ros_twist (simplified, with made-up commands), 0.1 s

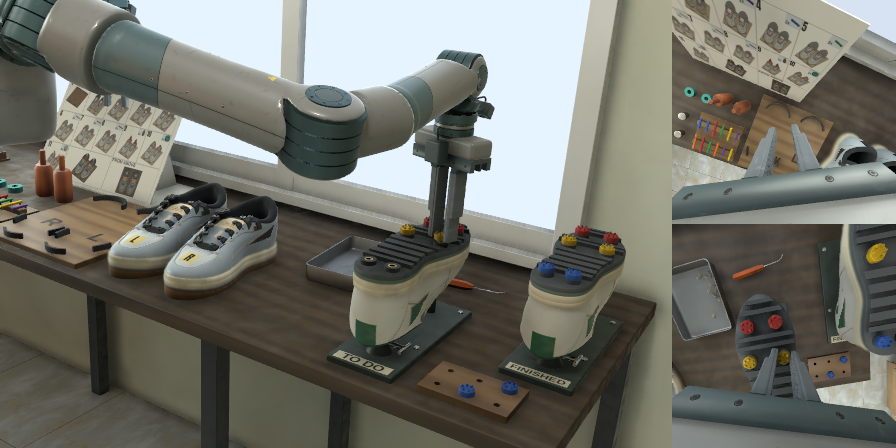R 593 -541 190, 0 0 -100, -2 -100 0, 23. L 426 330 260, 0 -1 -100, 75 -66 0, 28. Base. Camera -356 -1381 637, 61 72 -33, 77 -63 6

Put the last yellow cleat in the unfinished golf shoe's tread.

right_twist: {linear: {x: 0.001, y: -0.011, z: 0.000}, angular: {x: -0.01, y: -0.05, z: -2.14}}
right_gripper: {position: 0.000}
left_twist: {linear: {x: 0.000, y: 0.003, z: -0.001}, angular: {x: 0.00, y: 0.00, z: 0.00}}
left_gripper: {position: 0.028}
cmd_vel: {linear: {x: 0.000, y: 0.000}, angular: {z: 0.00}}
